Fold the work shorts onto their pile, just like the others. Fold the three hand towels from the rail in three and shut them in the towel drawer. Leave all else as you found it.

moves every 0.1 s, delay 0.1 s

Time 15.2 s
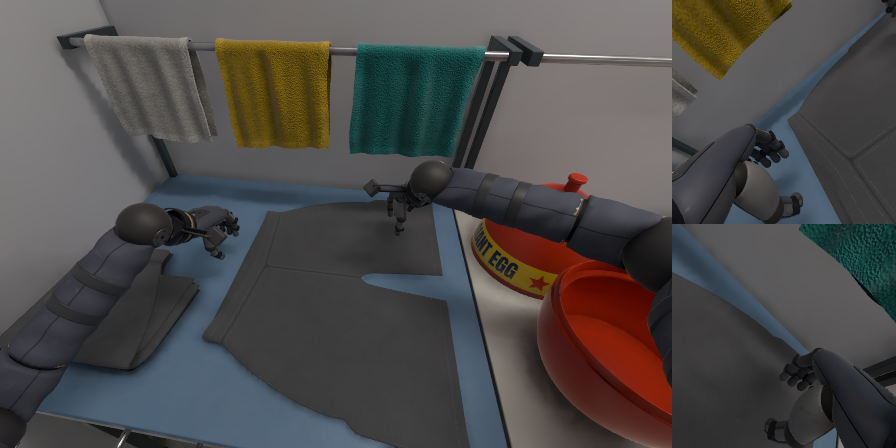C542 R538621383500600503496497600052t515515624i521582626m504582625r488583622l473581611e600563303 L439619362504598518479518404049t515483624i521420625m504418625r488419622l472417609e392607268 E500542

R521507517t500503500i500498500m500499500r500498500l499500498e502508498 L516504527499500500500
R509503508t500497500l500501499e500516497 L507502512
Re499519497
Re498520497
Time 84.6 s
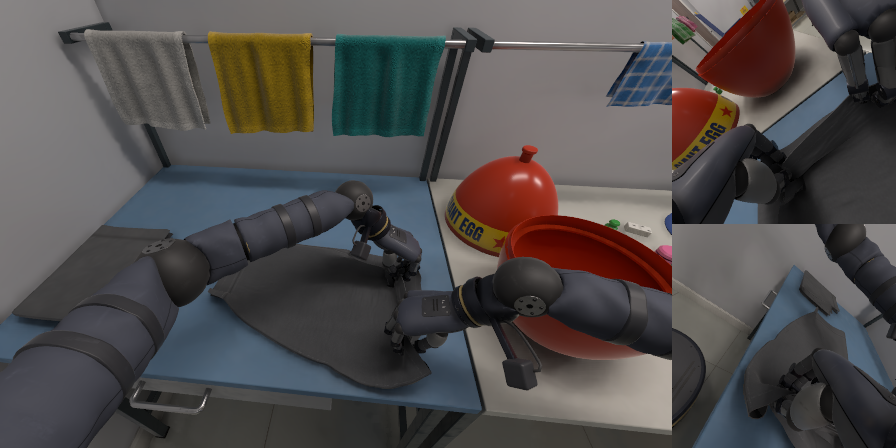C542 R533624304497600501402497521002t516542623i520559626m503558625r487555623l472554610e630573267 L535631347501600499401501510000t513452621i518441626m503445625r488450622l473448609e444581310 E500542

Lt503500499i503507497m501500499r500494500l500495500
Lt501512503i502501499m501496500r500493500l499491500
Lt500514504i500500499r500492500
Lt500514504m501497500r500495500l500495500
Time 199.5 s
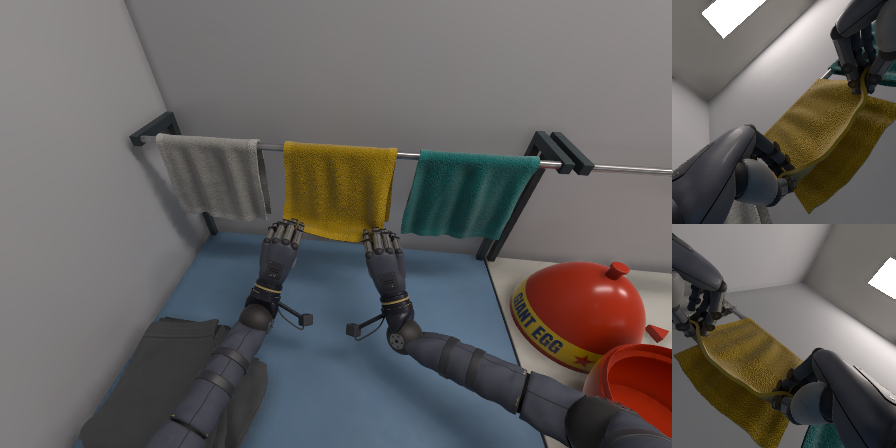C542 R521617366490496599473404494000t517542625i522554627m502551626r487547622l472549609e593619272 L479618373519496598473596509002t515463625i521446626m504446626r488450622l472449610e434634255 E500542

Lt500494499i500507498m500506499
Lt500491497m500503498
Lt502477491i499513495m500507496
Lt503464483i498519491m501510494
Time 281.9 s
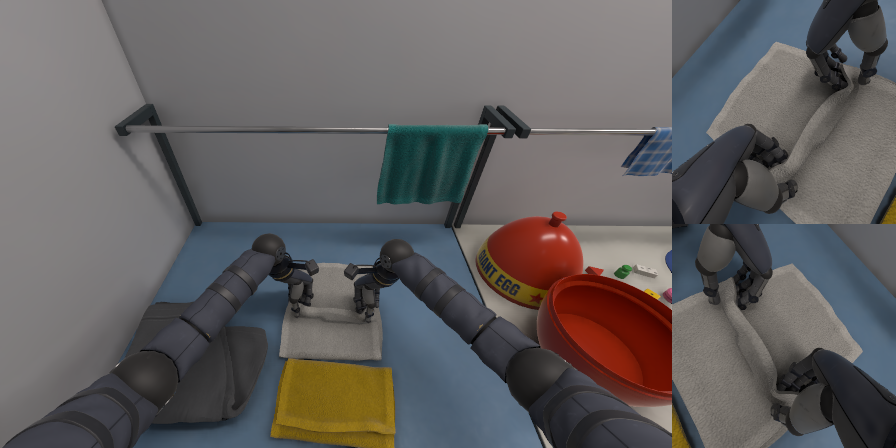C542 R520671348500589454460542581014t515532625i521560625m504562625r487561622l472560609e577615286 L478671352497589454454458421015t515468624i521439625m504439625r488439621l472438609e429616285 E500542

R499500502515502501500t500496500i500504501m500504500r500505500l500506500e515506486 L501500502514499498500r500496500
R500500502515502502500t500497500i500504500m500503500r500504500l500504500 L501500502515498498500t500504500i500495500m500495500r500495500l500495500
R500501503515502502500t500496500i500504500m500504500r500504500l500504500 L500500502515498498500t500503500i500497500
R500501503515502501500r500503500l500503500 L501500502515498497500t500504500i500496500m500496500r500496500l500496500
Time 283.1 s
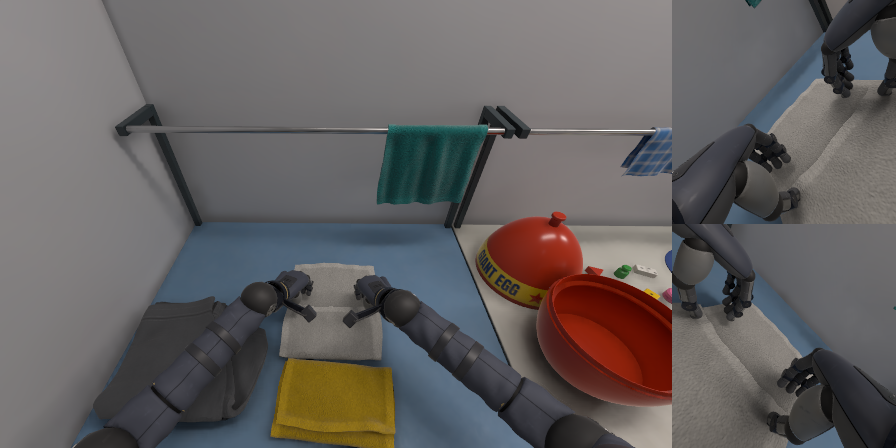C542 R520671357495598516470483594033t515522625i521571626m504571625r487572622l473574609e585625268 L479671360507599516463517409033t515477624i521429625m504429625r487428621l472426609e422628264 E500542

R501499518502502501500 L500500518502498499500
R501499520500502501500 L500499519500498500500
R502496524498502499500 L499496521498498501500
R502494527496502499500 L498493524496498501500
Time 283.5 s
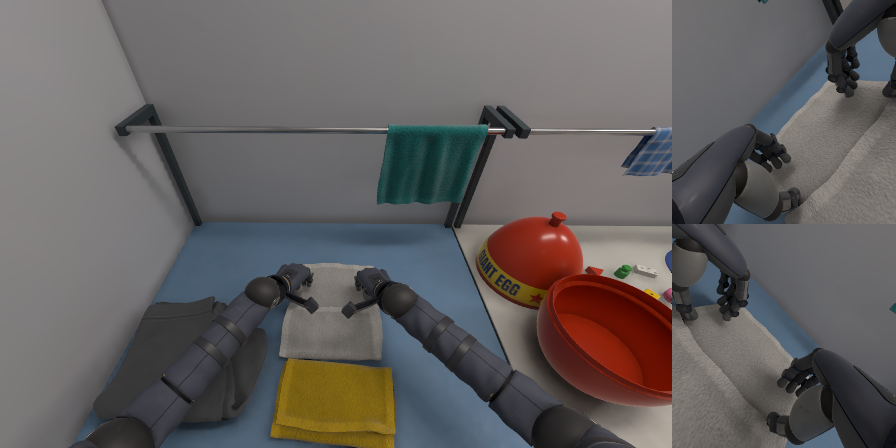C542 R520671364494598519473480594033t515522625i521571626m504571625r487572622l473574609e582624271 L479671368507598519467520408033t515477624i521429625m504429625r487428621l472426609e425627268 E500542

R502492529495502499500 L496491527495498502500
R502491530495503498500 L496491527495498502500
R502492529495503498500 L497493525495497502500
R501495526495502499500 L498495523496497502500
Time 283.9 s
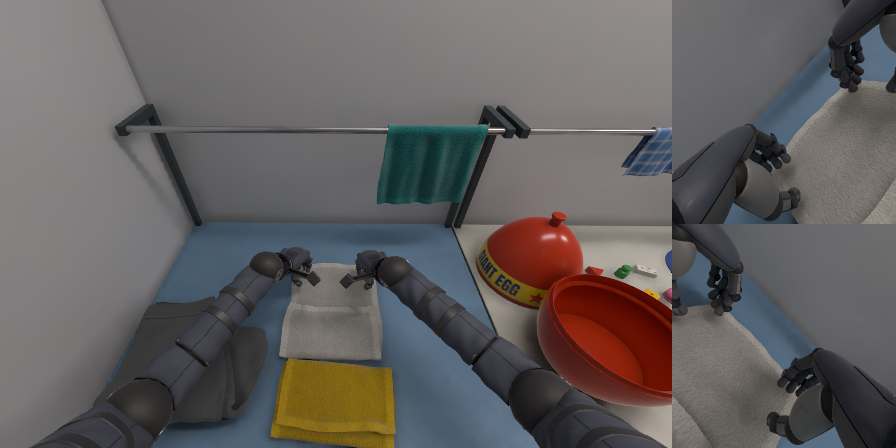C542 R521668377497599512476487596033t515522625i521571626m504571625r487572622l473574609e576618282 L477668379504599512469512406033t515477624i521429625m504429625r487428621l472426609e430621280 E500542

R501498521496501499500 L500498519497499501500
R501501516498501499500 L500501516497499501500
R501502512498501499500 L500503513498499501500
R500503510498501500500 L501503510498499501500
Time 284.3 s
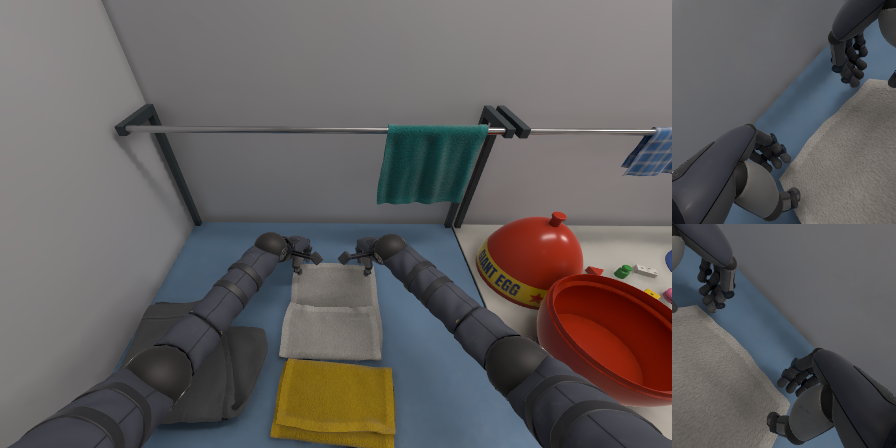C542 R522667386499600506478494597033t515522625i521571626m504571625r487572622l473574609e569612291 L477668387502600506472506404033t515477624i521429625m504429625r487428621l472426609e436614289 E500542

R500503508499501500500 L500503507
R500503505 L501502505
L500501503500500500500
R500500500500500500500
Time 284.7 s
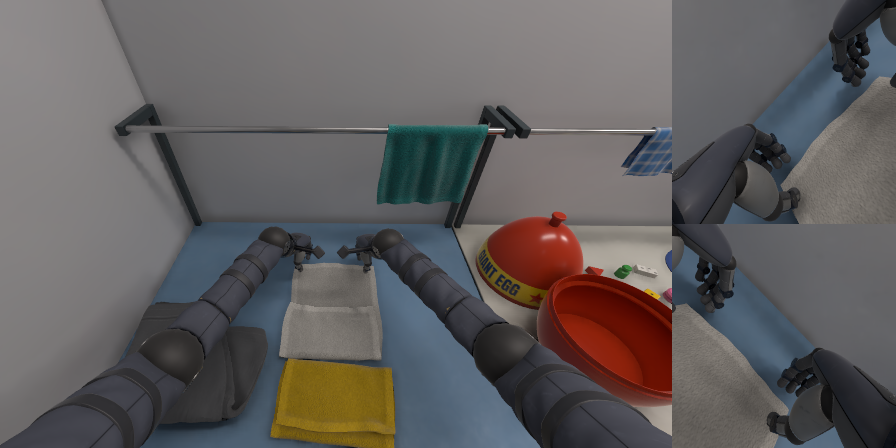C542 R522669390499600504479496598033t515522625i521571626m504571625r487572622l473574609e565609294 L477669391501600504472504404033t515477624i521429625m504429625r487428621l472426609e440611293 E500542

hold
hold
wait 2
R500501500 L500501500
hold
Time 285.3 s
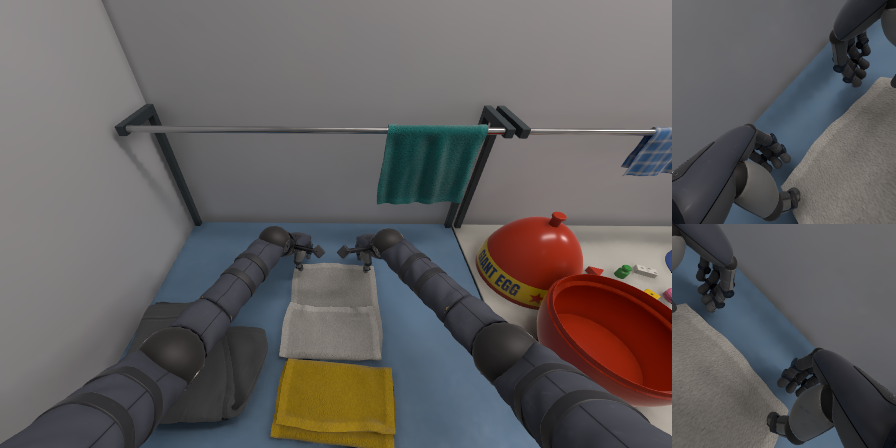C542 R522669390499600504479496598033t515522625i521571626m504571625r487572622l473574609e565609294 L477669391501600504472504404033t515477624i521429625m504429625r487428621l472426609e440611293 E500542

hold
R500500500 L500500500t500501500i500499500l500499500
R503503500t500499500i500501500m500501500 L497503500499500500500
R506505499499500500500i500502500m500502500r500501500l500501500 L495506499t500502500m500499500r500499500
R507508498 L494508499
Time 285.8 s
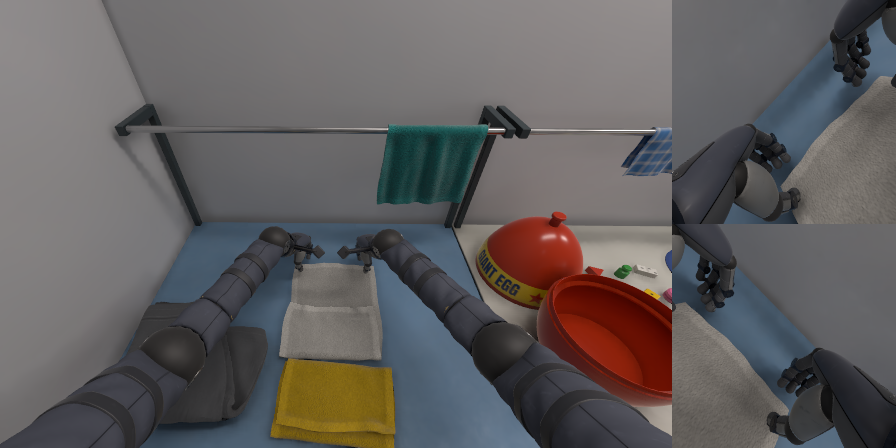C542 R522669390499600504479496598034t515522625i521571626m504571625r487572622l473574609e565609294 L477670392501600503472503404034t515477624i521428625m504429625r487428621l472426609e440610293 E500542

R506509499499500500500 L495509499499500501500
R503510499 L497509500
R501509500 L500510500
R500510500 L500510500
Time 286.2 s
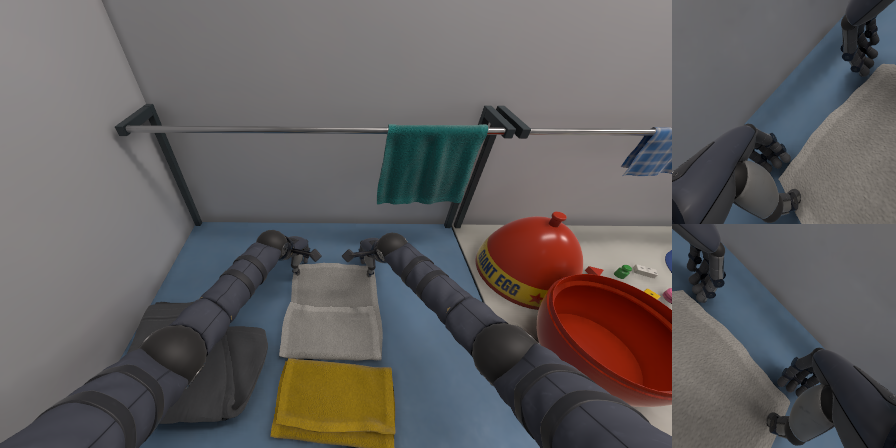C542 R525673390499600502479498598036t515522625i521572626m504573625r487573622l473575609e565609294 L475674391500600502472502404036t514479624i521428625m504428625r487427621l472426609e440610294 E500542

R500508500 L500508500
R500507499499500499500 L499507499t501499500
Rt500501500i500499500r500497500l500497500 Lt501498500i500502500m500502500r500502500l500502500
Rt501506499i500496499m500498499r500494500l500494500 Lt502492499i500504499r500506500l500505500
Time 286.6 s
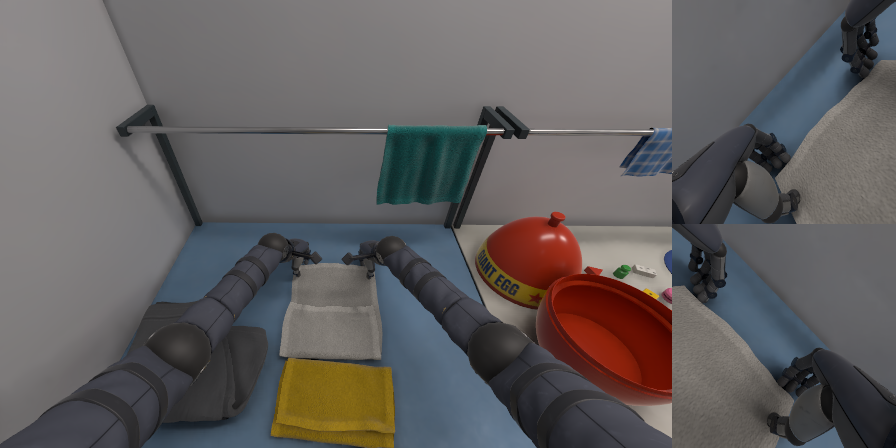C542 R525675390499600503479497598036t515522624i521573626m504573625r487573622l473575609e563609296 L475676392500600502472502404036t514479624i521428625m504428625r487427621l472426609e442609295 E500542

R501506499t502513497i500492498m500496499 L499507499t503483496i500509498m500504499
Rt503524494i500488497m500494498 Lt504471492i500514497m500507498l501504500
R502505499t504531489i500484496m501492498r500498500 L498506499t504470489i499515496m500509497r500503500l501503500
R501504499501500500500t503525490i500487496m501492498r500498500l500498500 L498504499t502479492i499513496m500508498r500504500l500504500
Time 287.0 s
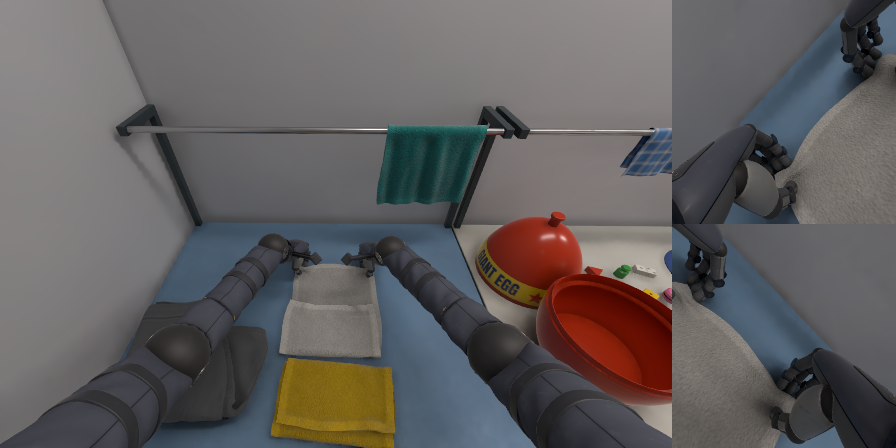C542 R525676390500600502479498598019t515533622i521565624m504569624r487567622l472569609e563609295 L475676391500600502472502404015t516464621i521437624m504432624r487433621l472430609e442610295 E500542

R501502498i500489497m500492499r500496500l500496500 L498503498501500499500t501487495i499511497m500507499r500505500l500505500
Rt501514494m500494499r500496500l500495500 L498503497t501489496i500510497r500505500l500505500
R501502498501500500500t501514494i499487497m500494499r500496500l500495500 Li500512497m500504500r500504500l500505500
Rr500496500l500496500 L498503498t501491497i500512497r500504500l500504500
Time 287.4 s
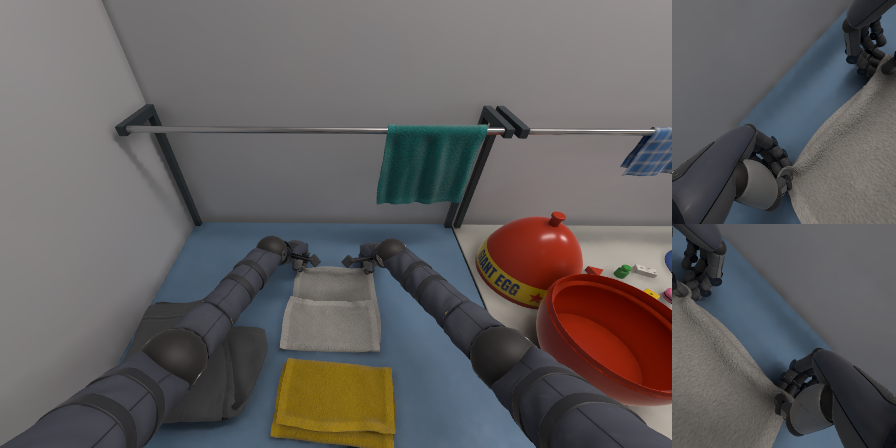C542 R525676389500600503479497598002t517545619i521561623m504562623r487563622l472565609e564610294 L475676391501600503472503404000t517454619i520439624m504440623r487438621l472436610e440611293 E500542

R501503498t501515493i499485495m500494498r500496500l500497500 L498503498501500500500t501490496m500504500r500503500l500503500
R501503497500500500500t501516493i499485495m500494498r500496500l500497500 L498504497t501489496i500513496m500504499r500503500l500503500
R501503497501500500500t502517492m500493498 L498504497t501487494i500514495m500505498r500503500l500503500
R502503498t502519491i499483494l500498500e507502498 L498504497500499500500t501486494i499515495
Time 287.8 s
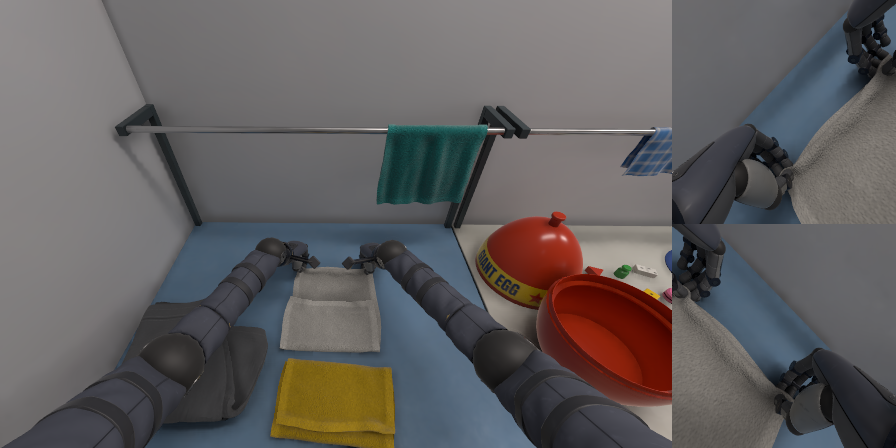C542 R525676388499600504479496598001t517545620i521561624m504561624r487559622l472561609e565611292 L474676390502600505472505404000t517454620i521439625m504441624r487442621l472440610e439612292 E500542

R502503498501501500500t502520490m501492497r500499500e506502498 L498504497501499500500t501484492i499517494m501506498r500502500
R502503498i500482493l500499500 L498504497501500500500t502482490i499518493
R502503498501500500500r500499500l500499500 L497504497501500500500t502480490i499519493m501507498r500501500l500501500
R501503498501500501500t502520489i499481493m500492497l500499500 L498504497501500500500i499519493r500501500
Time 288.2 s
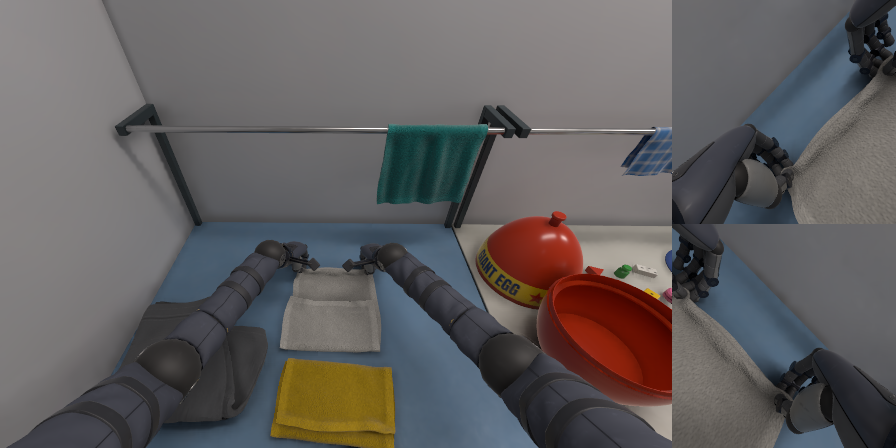C542 R525676388499600507479493598001t517545620i521561625m504560624r487557622l472559609e567612292 L474676390502600507473507404000t517454620i521439625m504443624r487444621l472442610e438614290 E500542

R501503497501500501500r500499500 L498504497i499520493r500501500l500501500
Rm500491497l500499500 L498504498500500500500t502479489m500508497r500502500l500502500
Rt502521489r500499500 Li499521492
Ri499481493 Lr500502500
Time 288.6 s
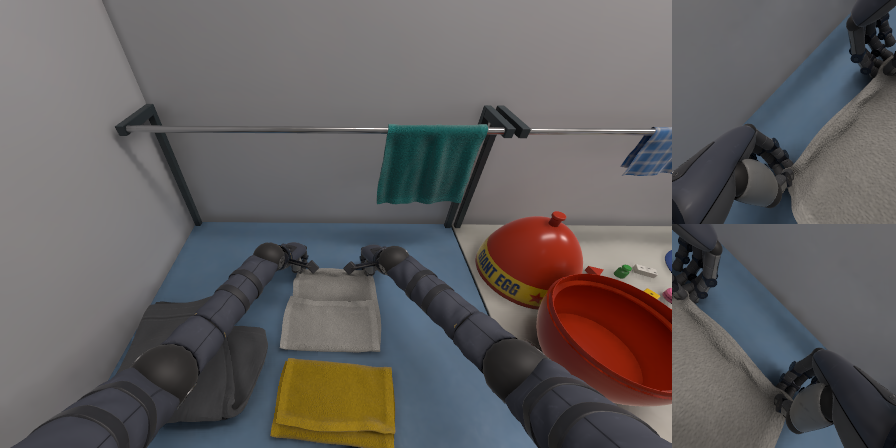C542 R525676387497600509479491597000t517545620i521561625m504560625r487556622l472558609e569613290 L474676389503600509472509404000t517454620i521440626m504443624r487446621l472444610e437615289 E500542

Rt502522489r500499500l500499500 Lt502478488m500508496l500501500
Ri499480493 Li497521492
Rm500491496 Lm501507497
Rt502523488i499480492m500490496r500499500l500499500 Li498522491m501507497r500501500l500501500
Ri499479492 Lt503478488
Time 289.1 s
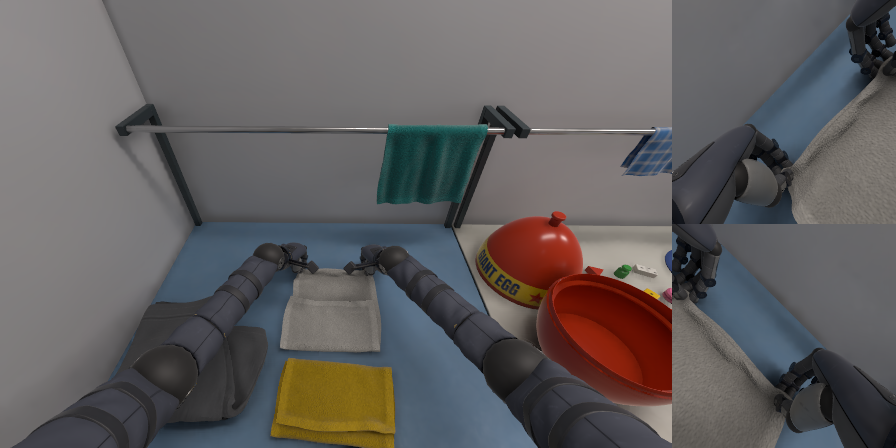C542 R525676387497600509479491597000t517545621i521560626m504560625r487555622l472557609e569613290 L474676389503600509472510404000t516453620i519440626m503445624r487448621l472446610e437615289 E500542

Rr500499500
R502503500500500499500l500499500
R501499500m501490496r500499500 L498500499500500501500
R501495499500500499500t503524488 L498495499
R500488498501500499500 L498489498501500501500
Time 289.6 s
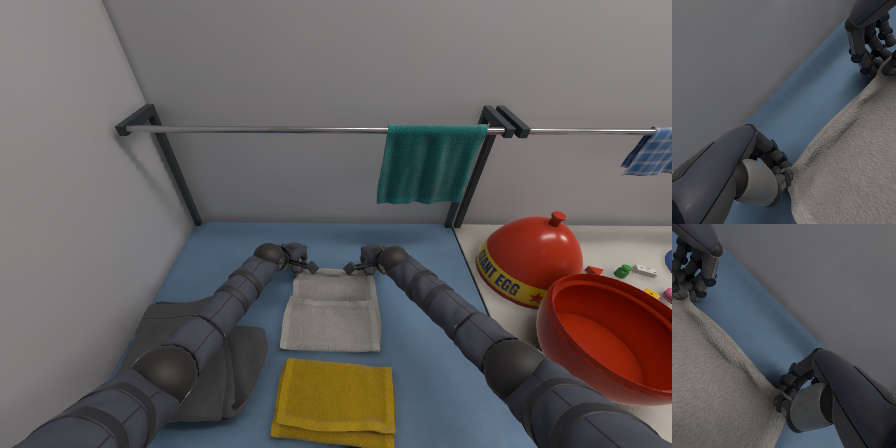C542 R525676387498600509479490597000t516544621i520560626m504559625r487554622l472556609e569613290 L474676389503600509472510404000t516453620i518440626m503445624r487449621l472446610e437616288 E500542

R498483497502500499500t503525487i499479491r500499500l500499500 L499483497502500501500
R498479495503500498500i499478491m501489495 L500480495503500501500e489502495
R499478493503500498500 L500478494503500501500e487503494
R499478490504500499500 L500478490504500501500e486506489
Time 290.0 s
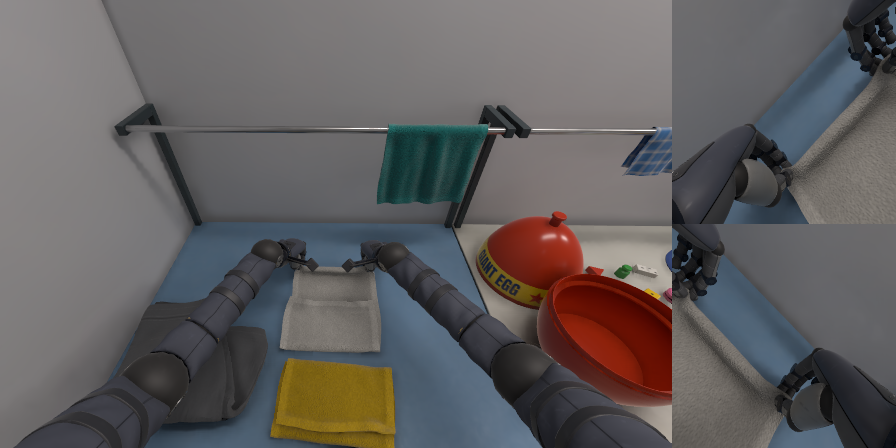C542 R525669385500599512479488597000t514545621i517560626m504560626r487553622l472555609e572614288 L474669387501599512472512405000t516453620i518440626m503446624r487449621l472446610e433617286 E500542

R500479486505499500500 L500479486505501500500
R499480482506499500500 L499480482506501500500
R499483479506500500500 L499483479506500500500
R499486477506500500500 L499486478506500499500
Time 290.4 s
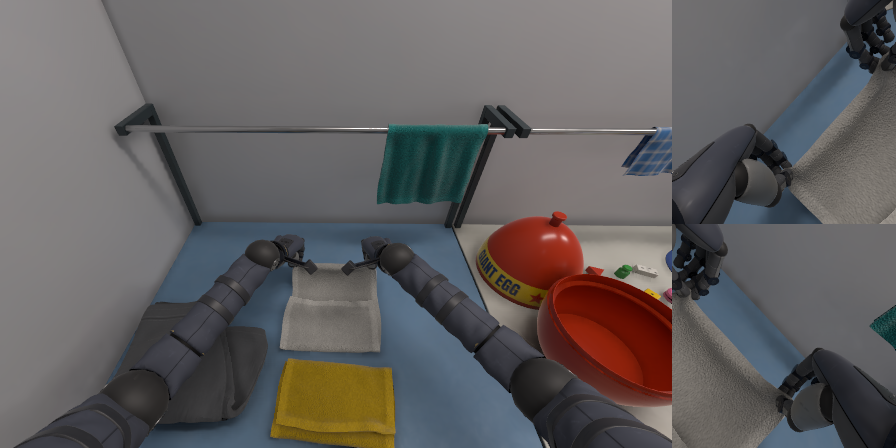C542 R524660381501598518478482596000t514545621i516560626m504560626r487553622l472554609e579617283 L474661383501598518471518406000t516453620i518440626m503446624r487449621l472446610e427620279 E500542

R499489477506499500500 L499489478506501499500
R500492476507499500500 L499492476506501500500
R499494474507499500500 L499494474507501500500
R499496473506500500500e512508478 L499496473507501500500
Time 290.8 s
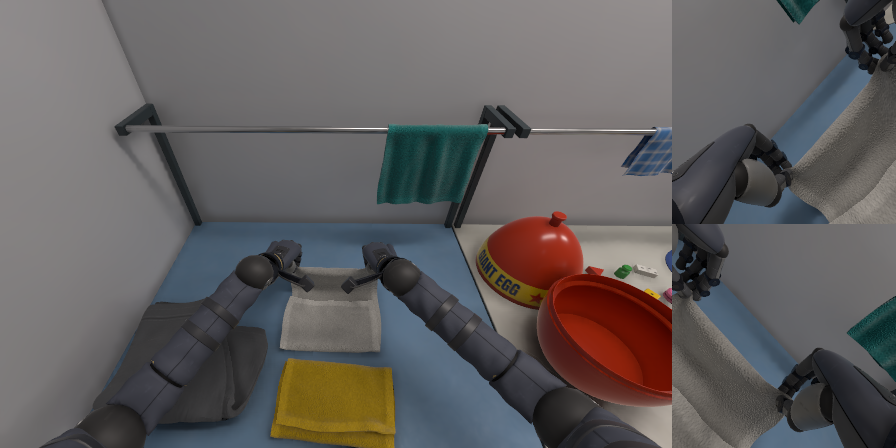C542 R524654370500596530477471593000t514545621i516560626m504560626r487553622l472554609e585621274 L473654372502596529470528409000t516453620i518440626m503446624r487449621l472446610e421625269 E500542

R499499474506500500500 L499499474506500499500
R499504474506499500500 L499504475506500499500
R499508474506499500500 L499507474506501500500
R499510475506499500500 L499509474506501500500
